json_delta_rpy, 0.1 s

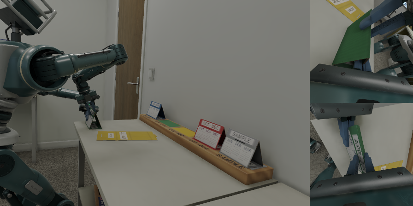R 390 -65 83, 32 -16 -94, 83 -43 35, 18. L 397 -18 33, -55 -67 -50, -84 43 33, 1. Base. Camera -370 -1051 340, 80 58 -15, 59 -80 7

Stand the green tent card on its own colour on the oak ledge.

{"right": {"grip": 0.13}, "left": {"grip": 0.12}}
